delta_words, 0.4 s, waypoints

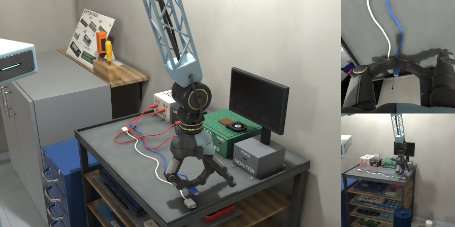R 60 645 939, 3 100 -2, 95 -2 33, 0, tips 0 -16 158, 30 111 168, 0 4 161, -30 110 168. Base. Camera 676, 0 41 91, 100 0 0

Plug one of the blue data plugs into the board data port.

R right 51 up 19 near 75 tipnear 3 ccw 19 tipright 4 open 1t500516491i500501499m500476482r500494504 B500500500
